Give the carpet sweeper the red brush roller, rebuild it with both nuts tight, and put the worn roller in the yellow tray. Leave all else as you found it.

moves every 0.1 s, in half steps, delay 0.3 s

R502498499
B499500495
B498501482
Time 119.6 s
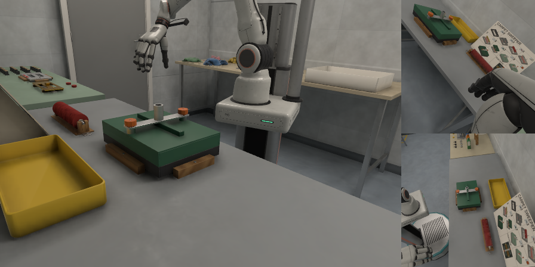C521 R448543579500600499456499410136t521485675i530648677m506649678r482650673l460647646e532440550

B496502466
B494503451
B493504441
B493504436
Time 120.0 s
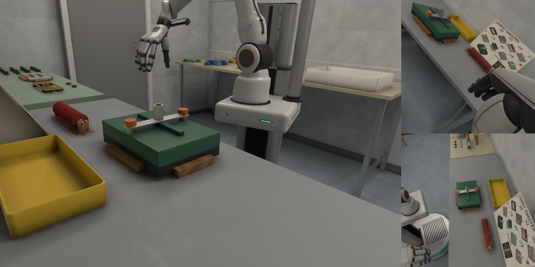C521 R450543583500600499453500412136t521485675i530648677m506649678r482650673l460647646e533440551

B492504435
R500500497 B493504440
B494504449
B496503462
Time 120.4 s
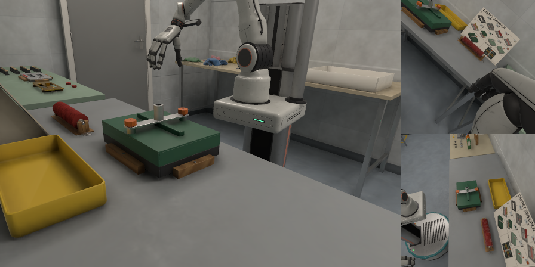C521 R464543608500600499436499423136t521485675i530648677m506649678r482650673l460647646e538440559

B498501479
hold
hold
hold
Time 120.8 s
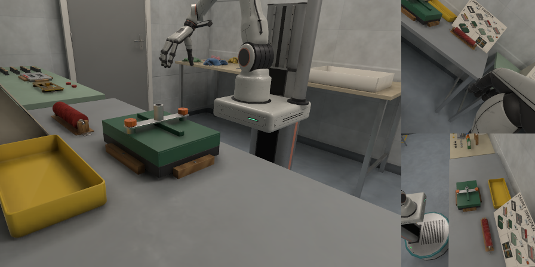C521 R474543619499600499427499431136t521484675i530648677m506649678r482650673l460647646e542441563

hold
R500500497
R500508497e500508500
R500520497e500522500
R502536499e500536500
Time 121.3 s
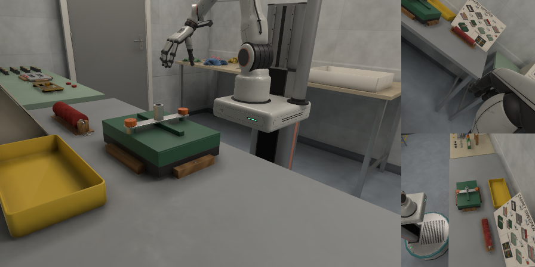C521 R474543620500600499427499432136t521484675i530648677m506649678r482650673l460647646e542440563

R502546499e500542503
R500548497e498542504
R499542498e498540501
R500540497e500540500
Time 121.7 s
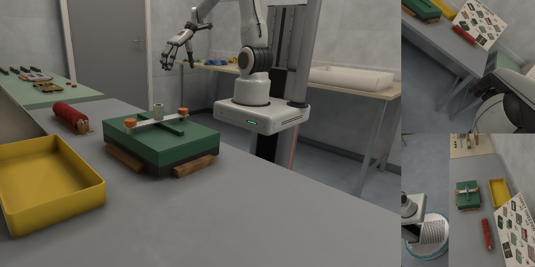C521 R474548620500600499427499432136t521484675i530648677m506649678r482650673l460647646e542445563

R500540497e500540500
R500540497e500540500
R502534499e500540500
R502534499e502540499
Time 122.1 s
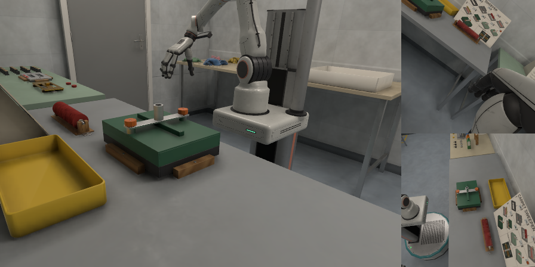C521 R474558620500600499427499431136t521484675i530648677m506649678r482650673l460647646e542454564

R500528497e502540496
R500518497e502528496
hold
R500498500
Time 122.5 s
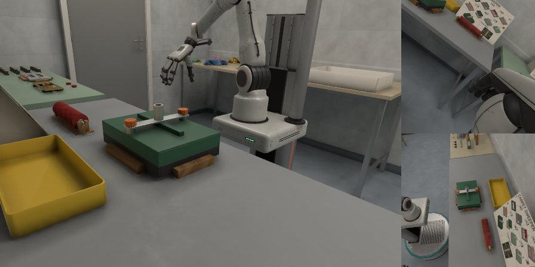C521 R474566620500600499427499431136t521484675i530648677m506649678r482650673l460647646e542463564

hold
hold
R500500497
Rr500498500
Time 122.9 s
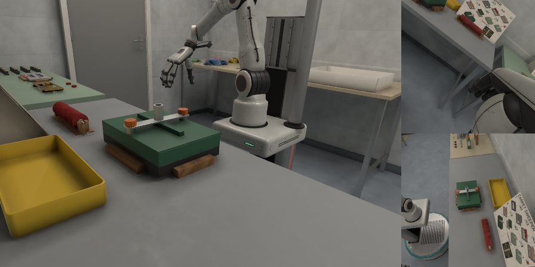C521 R474569620500600499427499432136t521484675i530648677m506649678r482650673l460647646e542466563

Ri502500500m501500500r500472500l501489505
Ri503500500m502500500r501427480l505450508
Ri503500500m503500500r503415438l510415480
Rr503447427l509427438
Rr502485454l505468436
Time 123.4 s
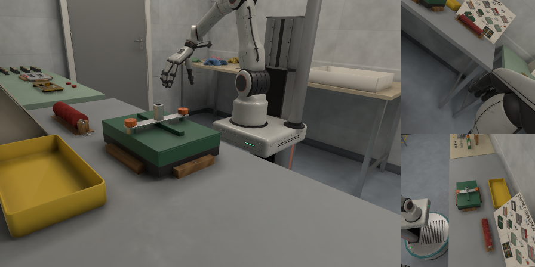C521 R474569620500600499427499432136t521485675i530648677m506649678r482640673l460644648e542466563

Rl501497467
Rr501500497l500502490
R496498493t500502501i500494501m500497500r500501494l500501496
R471494465500504500500t500508501i500489501m500492500r500501495
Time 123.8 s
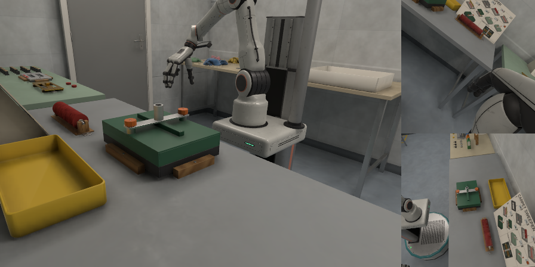C521 R474569620500600499427499432136t521484675i533648677m509649678r485556600l470553595e542466563

R444488432500506500500t500513501i500487500m500488500
R434484414500506500500t500513501i500489500m500488500
R436484413501508502500i500489500m500488500
R437484412500508503500i500488500m500488500
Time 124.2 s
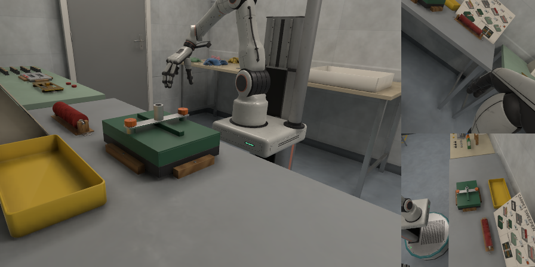C521 R471568617500600499426499433135t521486676i533641678m509645678r486557594l470556585e542466561

R440484409500508503500i500489500m500488500
R445484408500508503500t500502498i500488500m500488500
R446484407500510503500t500509499i500488500m500488500
R451484403498510504500t500511500i500488500m500488500
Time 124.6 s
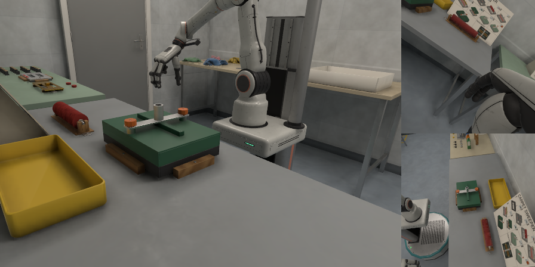C521 R456565596501600499422500437102t522501678i533623678m509627678r486557594l469556585e544463550

R455484402498508504500t500512500i500488500m500488500
R460484398498508504500t500513500i500489500m500488500
R463484398500510503500t500512500i500495500m500490500
R470484398500510503500t500511500i500497500m500495500
